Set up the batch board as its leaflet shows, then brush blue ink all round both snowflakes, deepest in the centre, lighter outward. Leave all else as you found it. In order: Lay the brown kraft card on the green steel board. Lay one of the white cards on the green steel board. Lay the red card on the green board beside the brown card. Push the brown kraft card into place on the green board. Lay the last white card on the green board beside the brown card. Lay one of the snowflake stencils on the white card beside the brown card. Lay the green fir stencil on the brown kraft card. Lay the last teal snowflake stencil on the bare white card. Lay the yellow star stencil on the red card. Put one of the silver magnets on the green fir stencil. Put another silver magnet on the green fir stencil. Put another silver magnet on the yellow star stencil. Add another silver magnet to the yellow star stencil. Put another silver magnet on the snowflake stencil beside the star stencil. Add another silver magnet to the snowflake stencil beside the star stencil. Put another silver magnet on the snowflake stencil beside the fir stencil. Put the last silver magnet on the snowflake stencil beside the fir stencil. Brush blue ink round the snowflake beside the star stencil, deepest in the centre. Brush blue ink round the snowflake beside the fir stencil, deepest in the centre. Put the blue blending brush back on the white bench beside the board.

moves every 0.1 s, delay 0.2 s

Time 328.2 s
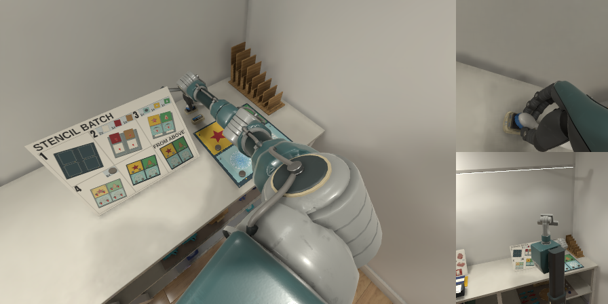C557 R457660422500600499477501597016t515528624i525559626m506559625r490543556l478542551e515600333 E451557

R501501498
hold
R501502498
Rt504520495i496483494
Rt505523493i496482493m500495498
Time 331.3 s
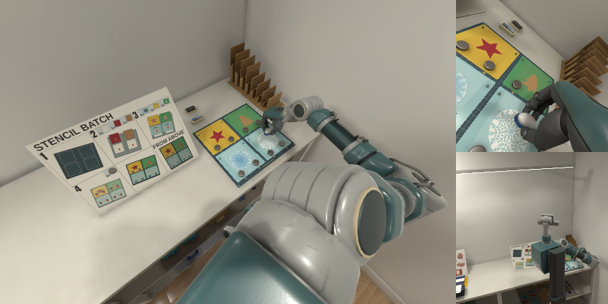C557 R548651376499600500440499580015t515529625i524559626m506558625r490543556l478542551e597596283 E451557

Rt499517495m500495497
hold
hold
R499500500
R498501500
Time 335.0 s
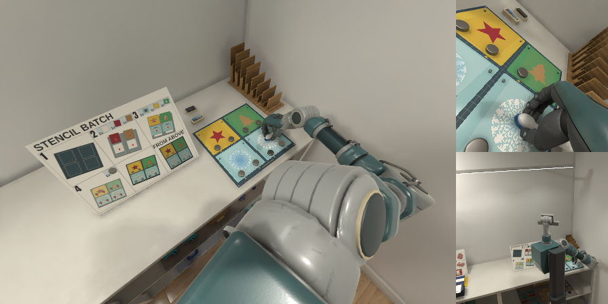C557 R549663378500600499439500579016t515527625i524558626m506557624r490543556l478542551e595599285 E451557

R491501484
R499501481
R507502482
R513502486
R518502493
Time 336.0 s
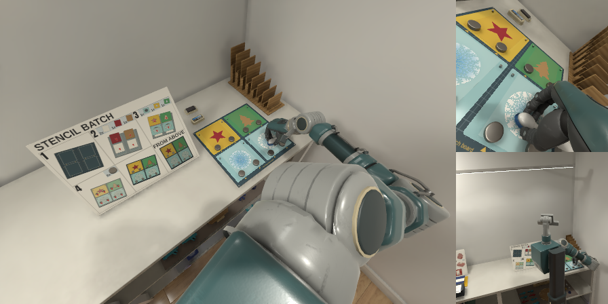C557 R553663372500600500439500579016t516528625i523559626m505557624r490543556l478542551e597598279 E451557

R496501519t502526491m500495498
R490501517
R484502513t500526491m500496498
R480501507
R479501501
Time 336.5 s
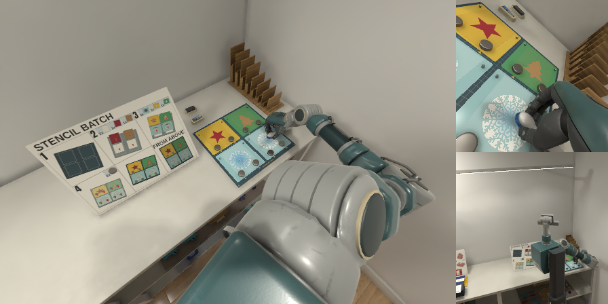C557 R552663381500600499439500579016t518527625i521559626m505556624r490543556l478542551e595598287 E451557

R479501496e497502504
R480501491e499502500
R483501486
R487501483
R491502480
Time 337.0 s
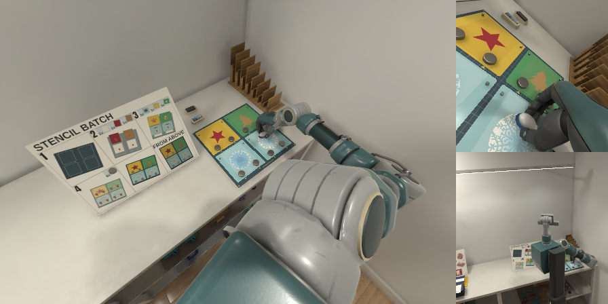C557 R542663380500600500439500579016t515527625i521559626m505557624r490543556l478542551e593599290 E451557

R496502479
R500501478t502526491
R506501480
R511502483
R515502487
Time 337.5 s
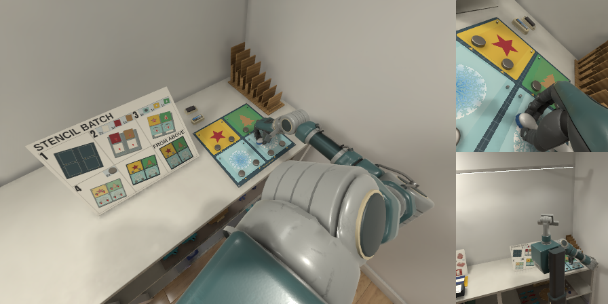C557 R540663371500600500439500579016t514527625i521559626m505558624r490543556l478542551e595601283 E451557

R519502492
R521502495
R522502497
R519502501
R516502507
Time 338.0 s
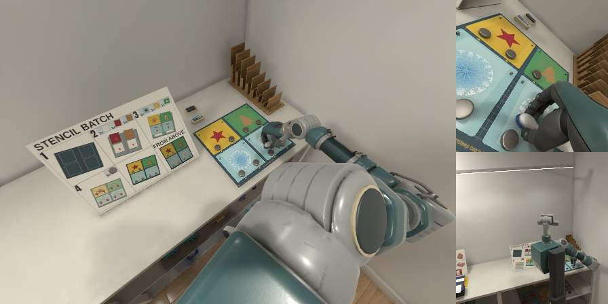C557 R547663367500600500439500579016t513528624i521559626m505558625r490543556l478542551e598598277 E451557

R511502514t504525492i500482493
R505502518
R502501521
R503502521t505525492i496486494
R505501520t508525492
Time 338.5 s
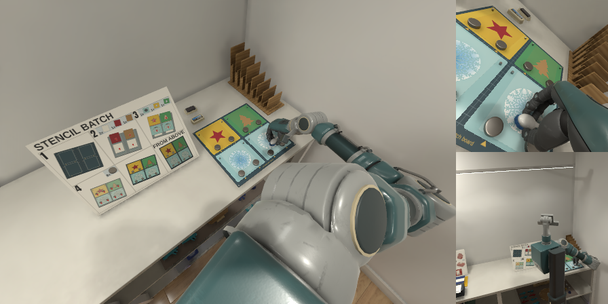C557 R554663372500600499439500579015t512528624i526557626m505558625r490543556l478542551e598596279 E451557

R505501519
R500501518
R493501517t509524492i495484493
R486501513
R481501509
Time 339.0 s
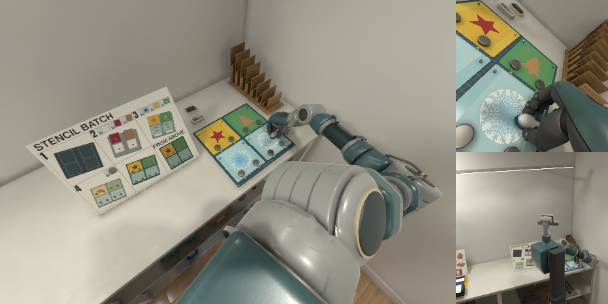C557 R555663381500600499439501579014t512528624i526557626m505558625r490543556l478542551e596596288 E451557

R479501505
R478501501
R482501498t509525492
hold
R496501498
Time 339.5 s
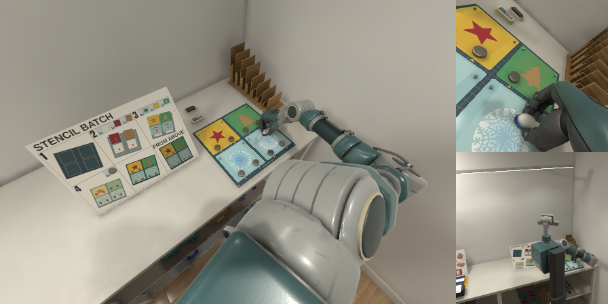C557 R546663384500600499439501579015t513528624i526558625m505558625r490543556l478542551e594597293 E451557

hold
Rt509525492i495482493
R499499499
R499492499
R497482500501501500500
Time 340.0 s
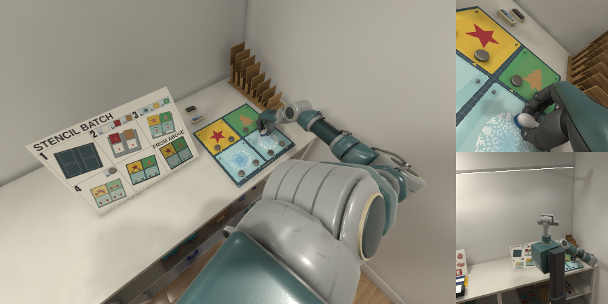C557 R545663384500600500439500579015t514528624i527558626m505557625r490543556l478542551e593597293 E451557

R490472505501502500500t507521493i493483492m500496498
R480470509500503500500t506516495i493486494m500498499
R464479518500506500500
R451492525500508500500i494485494
R444498530500510500500
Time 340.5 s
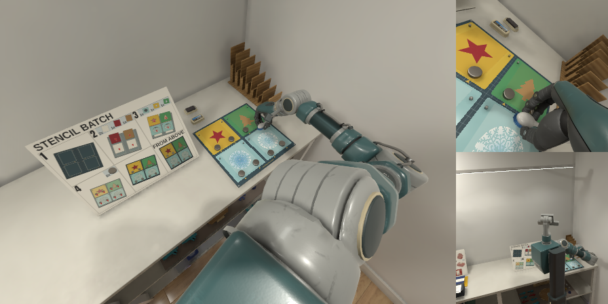C557 R540653387500600500442500581015t516529625i526560626m505558625r490543556l478542551e594595295 E451557

R444499530500510500500t504519494i496482493m500497499
R445498529501510500500t503522493i496481492m500496498
R445498528501510500500t503524492i496480492m500495498
R445499528501510500500
R444500528501510501500
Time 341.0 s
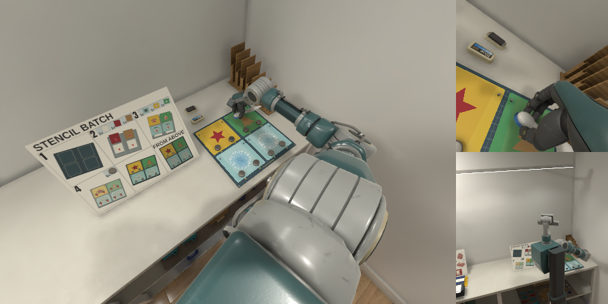C557 R513652402501600499456501590015t517528624i524560626m505557625r490543556l478542551e578598314 E451557

R444500527501509501500
R443499526500509500500
R442497523500508500500
R440496518501506500500
R443496512501504500500
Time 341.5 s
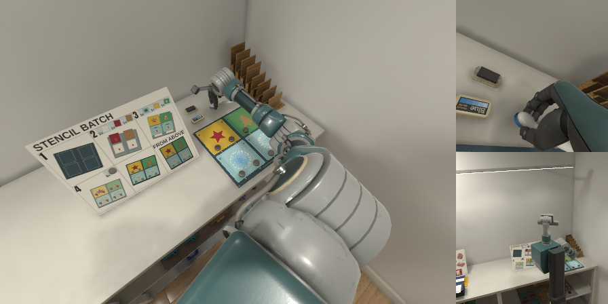C557 R485652417500600499472501596015t517529624i524560626m505557625r490543556l478542551e548605328 E451557

R447495507501503500500
R458496503
R469496499
R485498498t503520493i496481492m500497498
R495499498t502516495i497484494m500498499
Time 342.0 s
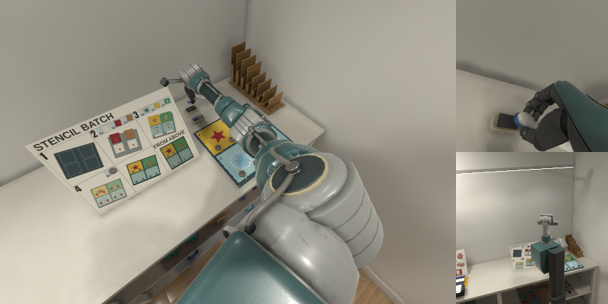C557 R460650422501600500477501597015t517528624i524560626m505557625r490543556l478542551e520601333 E451557

hold
hold
hold
hold
R501498497
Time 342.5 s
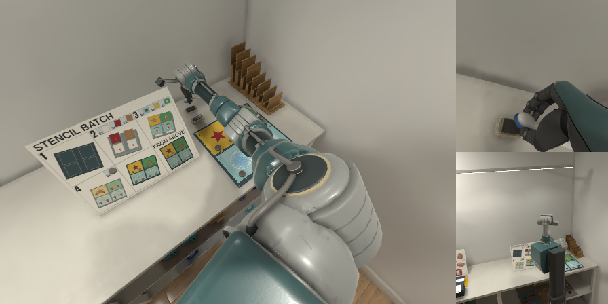C557 R457649422500600500477500597016t515528624i525559626m505558625r490543556l478542551e516600334 E451557

hold
hold
hold
R500509498
R500518498
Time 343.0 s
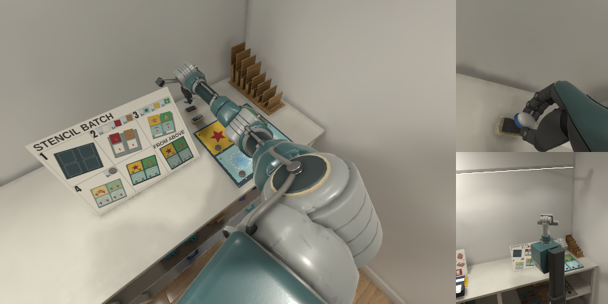C557 R457649422500600500477500597016t515528624i525559626m505558625r490543556l478542551e516600333 E451557

R500522498
R501518499
R501515498
R500512498
R500506498
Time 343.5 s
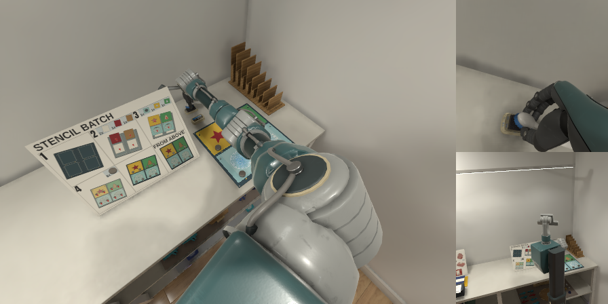C557 R457657422500600500477500597016t515528624i525559626m505558625r490543556l478542551e515601332 E451557

hold
Rt505520494i496483493
R501501498t505522493i496482492m500496498
Rt505524492i495481492m500495498
R501496498
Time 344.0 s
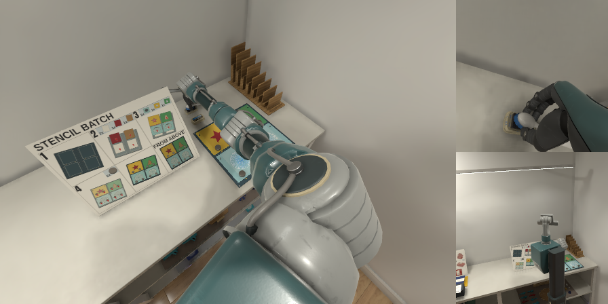C557 R457660422500600500477500597015t515528624i525559626m505558625r490543556l478542551e513601332 E451557

R501486498
R508475497500499500500t506521494i497482493m500497499
R519467495500498500500t505517495i498485494m501499499
R536471491500495500500t504518495i497484494m501498499
R552480488500493500500t504521494i496483493m500496498
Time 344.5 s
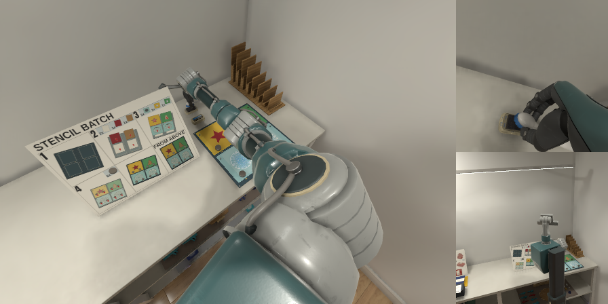C557 R459654422500600500476500597015t516528624i525559626m505557625r490543556l478542551e516602332 E451557

R563489485500491500500t504523493i495481492m500495498
R566493483499491500500t505524492m500494497
R565494481499491500500t505524492
R563496477499491500500e569487483
R561499472500491500500
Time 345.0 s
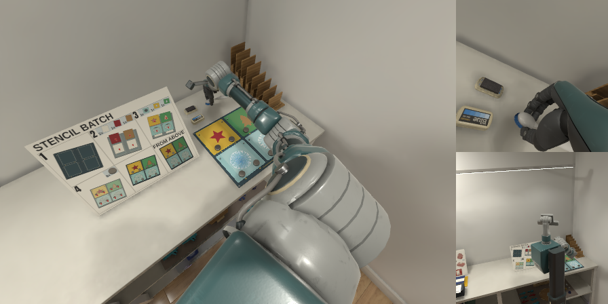C557 R486646416500600500464500593016t516528624i522560626m506558625r490543556l478542551e544604329 E451557

R559501467500492500500
R556503462499492500500
R553505459499493500500
R552507457499493500500
R552508456499493500500t502524492m499495498
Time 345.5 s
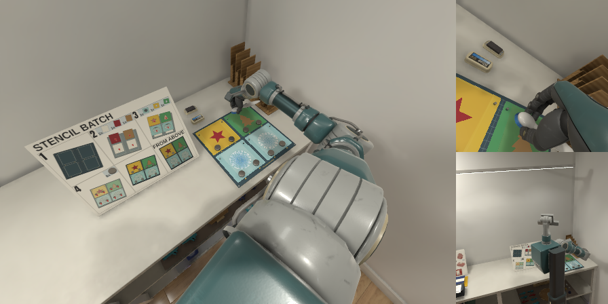C557 R515647400500600500451500587016t517528625i522560626m506557625r490543556l478542551e577597317 E451557

R551508457499493500500
R548508459500494500500
R542507465500495499500
R532505473500496499500
R519503484
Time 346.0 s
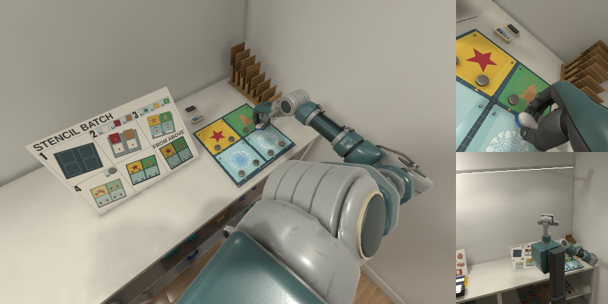C557 R538650382500600500443500582016t515528624i522560626m505557625r490543556l478542551e595595292 E451557

R508502493499499500500t502517495i500484494m500498499
Ri500485494
hold
R499500499i497486495
hold
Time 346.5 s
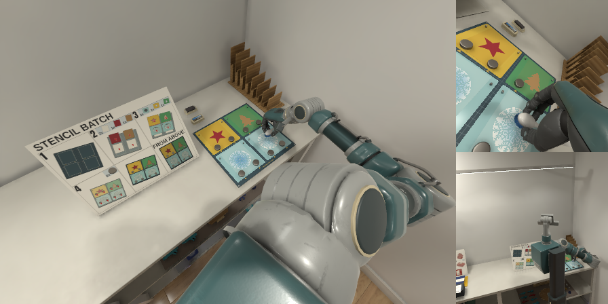C557 R547651374500600500439500580015t514528624i525559626m505558625r490543556l478542551e599594283 E451557

hold
R499500499
R498501500
Rt505516496
hold
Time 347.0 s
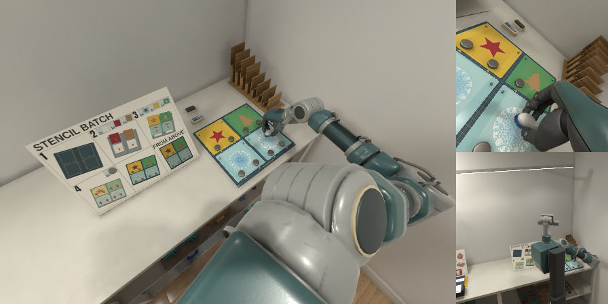C557 R547652374500600500439500580015t514529624i526559626m505558625r490543556l478542551e599594283 E451557

hold
R499508499
R500518499
R500522499
R499519500t506517495
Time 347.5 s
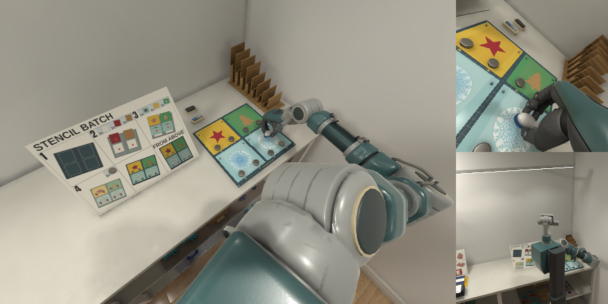C557 R547654374500600500439500580015t514528624i526559626m505558625r490543556l478542551e598595283 E451557

R499515499
R499513499
R499508499i495485494
hold
Rt505520494i496483493m500497499
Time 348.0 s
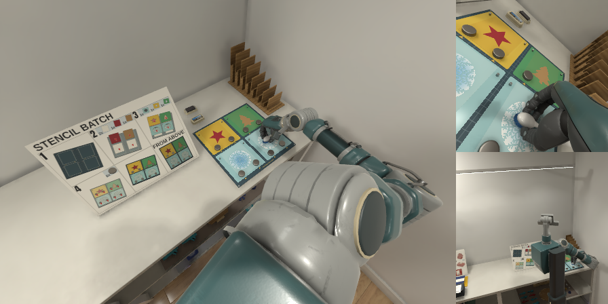C557 R547663374500600500439500580015t515528625i526559626m505558625r490543556l478542551e596598283 E451557

Rt505522493i497482492m500496498
Rt505525492i496481492m500495498
R500501498
R501500496
R504500495
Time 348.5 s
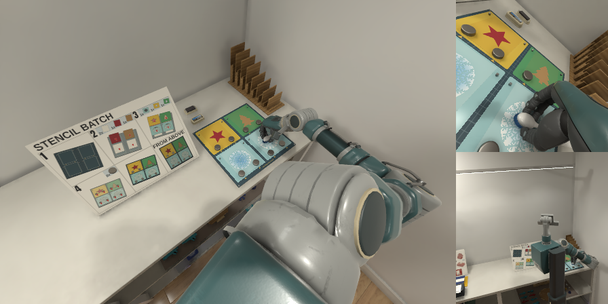C557 R547663375500600500440500580015t515528625i526558626m505557625r490543556l478542551e596598284 E451557

R505501494
R506501496
R507501500
R506501504
R504501507
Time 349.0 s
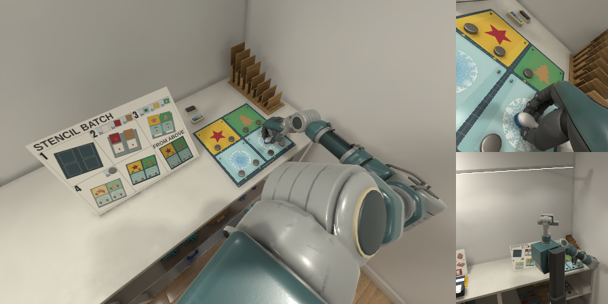C557 R549663373500600500440500580015t515528625i524559626m505557625r490543556l478542551e597598282 E451557

R499500508
R494500508
R490500505t505521493i496482492m501497498
R488500500t505519495i497484494m501498499
R488500494t505521494i496482493m500497499
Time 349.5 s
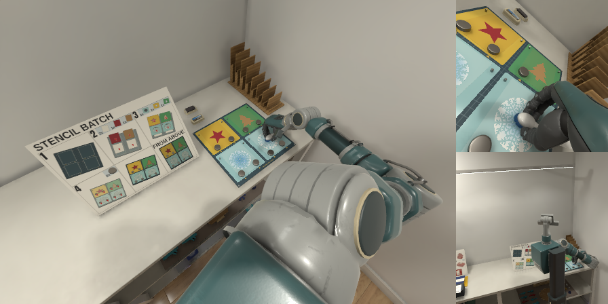C557 R549663377500600500439500580015t515528625i524559626m505557625r490543556l478542551e596597285 E451557

R491500489t505519495i497484494m500498499
R496501486t505521493i496482493m500496498
R503501485t505517495i497485494m500498499
R510501488t504518495i496484494
R516501493t504521493i496482493m500496498
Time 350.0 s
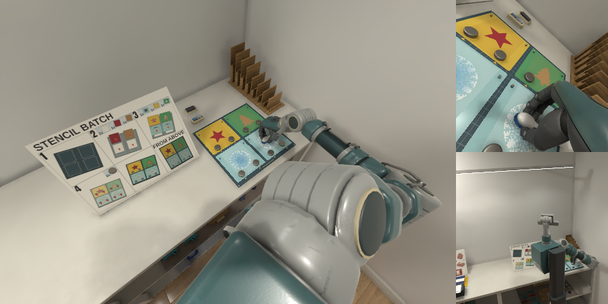C557 R546662373500600500440500580015t516528625i525559626m506558625r490543556l478542551e596598283 E451557

R517501502t504523492i496481492m500495498
R515501509t504524491m500495497
R509501516t504524492i497480492
R502501519
R493501518
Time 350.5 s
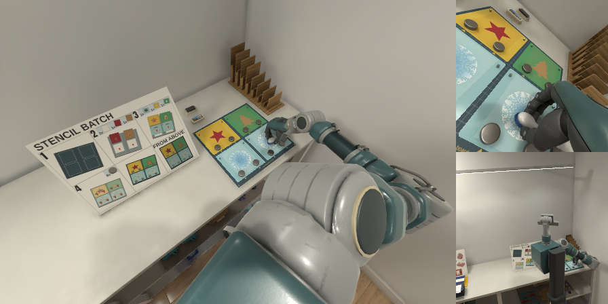C557 R553663373500600500440500580015t516528624i523560626m506557625r490543556l478542551e598597281 E451557

R487500514
R482500508
R479500502t508524492i493482492m500494498
R479500495t509522493i493483492m500495498
R481500489t509519494i494485493m500496498
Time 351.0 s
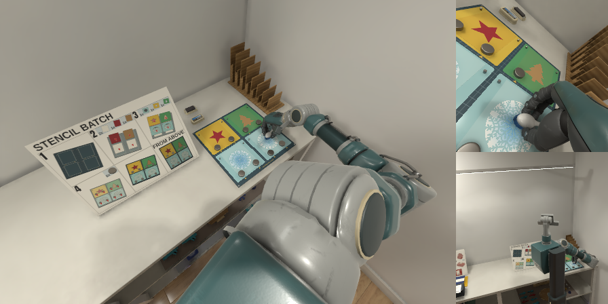C557 R549663380500600500439500580014t513529624i527557626m506558625r490543556l478542551e595597288 E451557

R486500484t508522493i494482492m499496498
R491500481t506520494i495483493m499497499
R497500480t505522493i495482493
R503501479t504517495i497484494m500499499
R508501481t504520494i497482493m501498499
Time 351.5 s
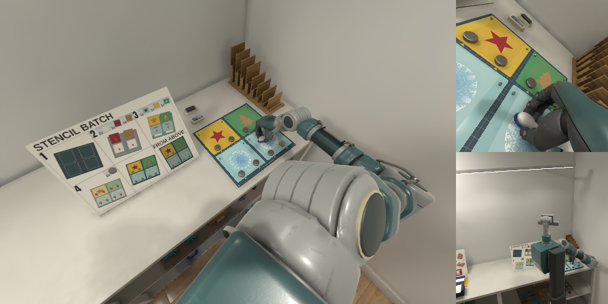C557 R542663374500600500440500580015t516528625i524559626m505557625r490543556l478542551e595599285 E451557

R513501484t503522493i497481492m500497498
R517501488t504524492i496480492m500495498
R519501493
R519501499t504524492
R518501505t503522493i497481492m500497498
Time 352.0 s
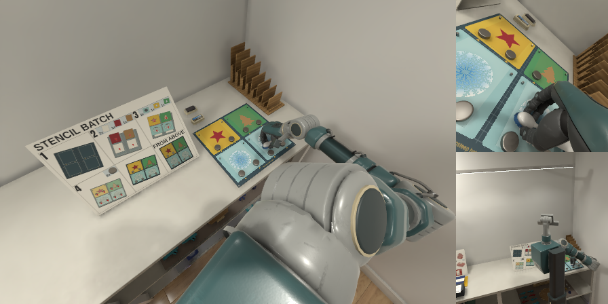C557 R547662366500600500440500580015t516528624i524560626m506557625r490543556l478542551e598598277 E451557

R514501511t503524492i496480492m500496498
R507501517
R503501520
R503501521t504522493i498481492m500497498
R505501520t504524492i499480492m500496498
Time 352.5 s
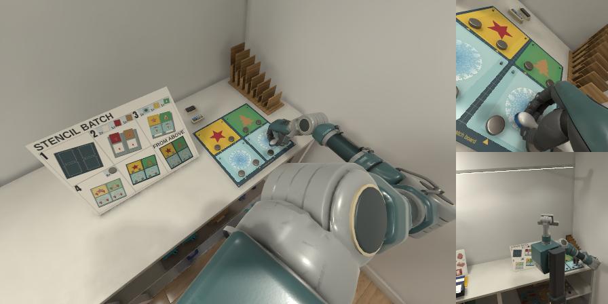C557 R554663371500600500439500580015t516528624i521560626m506557625r490543556l478542551e599595278 E451557

R505501520
R500501519t503521494i498482493m500497499
R493501517t503523492i497481492m500496498
R486500513t504521494i497482493m500497499
R481500509t505523492i496482492m500496498
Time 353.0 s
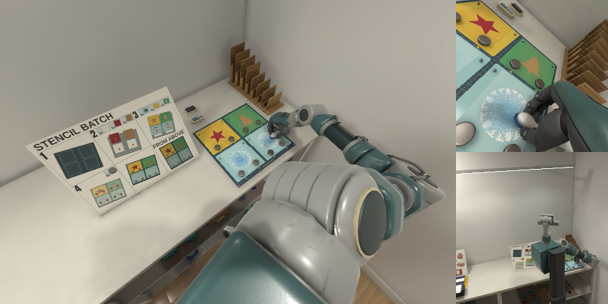C557 R556663381500600500439500580015t515528625i524559626m506557625r490543556l478542551e597595287 E451557

R479500505t506525492i495482492
R477501501t506522493i496482493
R478500496t506525492i497481492
R479500492t505521494i497483493m500497499
R482501488t506523492i496482492m500496498e500501498
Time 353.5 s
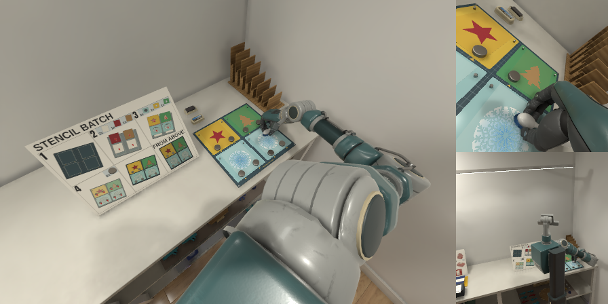C557 R547663384500600500440500580015t514528624i525559626m506557625r490543556l478542551e594596292 E451557

R484501484t506521494i496483493m500497499
R488501481t506523492i495482492m500496498
R491500479t506525492m500495498
R496501479i496481492
R500501479t506524492
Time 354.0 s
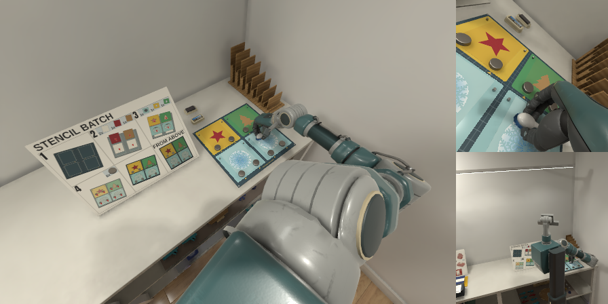C557 R539663378500600500440500580015t515528624i524559626m506557625r490543556l478542551e594597290 E451557

R505501479
R509501480
R509501485
R505501492
hold
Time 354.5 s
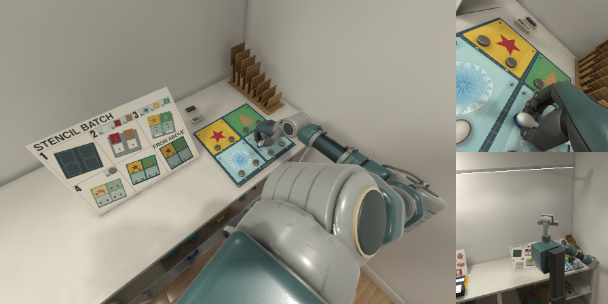C557 R541663368500600500440500580015t515528624i526559626m506557625r490543556l478542551e597598282 E451557

hold
R499491499
R497480501
R489471508501502500500t507521494i494483493m499497499
R479472516500504500500t506517495i495485494m499499499
